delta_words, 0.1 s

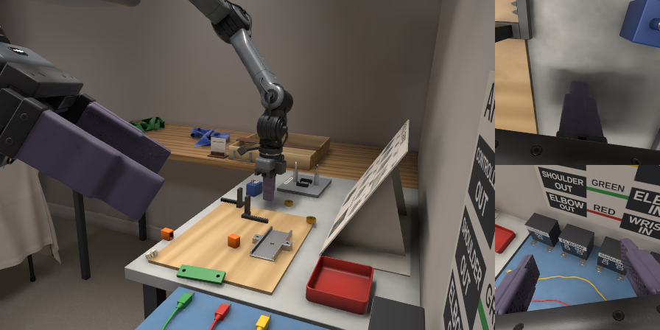R -72 85 266, 83 55 8, 15 -9 -98, 94. L 74 414 1088, 0 100 0, 52 0 86, 0. Base. Camera 1263, 1 28 96, 100 -3 0

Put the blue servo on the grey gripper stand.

R right 0 L up 10 B500500500
